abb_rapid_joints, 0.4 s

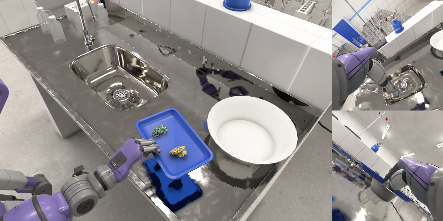R joints -24 26 28 126 30 2 2, 380 -386 977, 81 -11 -58, 58 3 81, 0, tips 16 42 123, 22 55 126, 3 52 125, -12 51 121. L joints 142 16 -74 85 -97 104 -113, 481 -13 1349, 0 0 -100, -100 0 0, 96, tips 15 12 123, 21 -106 124, 4 -106 125, -13 -107 122. Torso joints 474. Camera 138 -692 1556, 48 49 -73, 72 -70 1
T_ROB_R: MoveAbsJ [-24.2,26.1,28.0,126.4,30.0,1.9,2.3], vmax, fine, tool0;
T_ROB_R: g_MoveTo 0.0;
T_ROB_R: Set_thumb [16.4,42.0,123.1];
T_ROB_R: Set_index [21.5,54.9,126.4];
T_ROB_R: Set_middle [3.4,52.3,125.1];
T_ROB_R: Set_ring [-12.0,51.2,121.1];
T_ROB_L: MoveAbsJ [142.1,15.7,-74.2,84.5,-96.8,103.7,-112.7], vmax, fine, tool0;
T_ROB_L: g_MoveTo 96.0;
T_ROB_L: Set_thumb [15.1,12.0,123.1];
T_ROB_L: Set_index [21.1,-105.7,124.2];
T_ROB_L: Set_middle [4.0,-106.2,125.3];
T_ROB_L: Set_ring [-12.5,-106.9,121.5];
Set_torso [474.2];

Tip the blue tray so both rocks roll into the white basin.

T_ROB_R: MoveAbsJ [-10.2,30.2,30.7,120.9,30.7,-10.0,3.9], vmax, fine, tool0;
T_ROB_R: Set_thumb [19.4,69.6,109.1];
T_ROB_R: Set_index [19.0,31.7,115.3];
T_ROB_R: Set_middle [4.8,44.9,120.3];
T_ROB_R: Set_ring [-11.3,46.6,118.7];
T_ROB_L: MoveAbsJ [142.1,15.8,-74.1,84.6,-96.8,103.7,-112.7], vmax, fine, tool0;
